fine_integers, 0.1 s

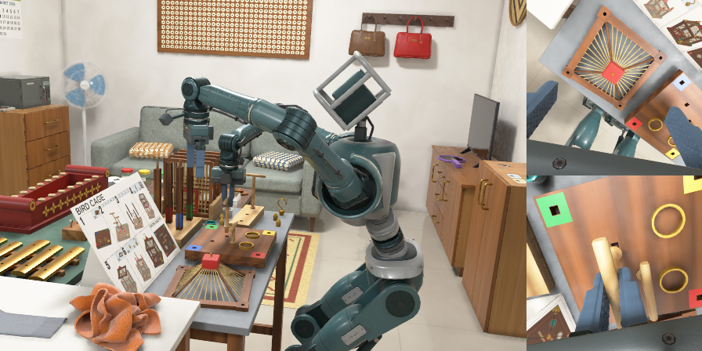R 452 -31 160, 0 0 -100, -100 0 0, 11. L 460 330 362, 0 0 -100, 48 -88 0, 110. Base. Camera 55 1657 689, 16 -96 -24, -98 -17 5
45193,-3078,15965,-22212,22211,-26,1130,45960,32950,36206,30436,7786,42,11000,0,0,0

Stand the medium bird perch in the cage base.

45193,-3080,15565,-22246,22162,-9,29,45955,32951,36221,30435,7787,43,11000,-15,4,0
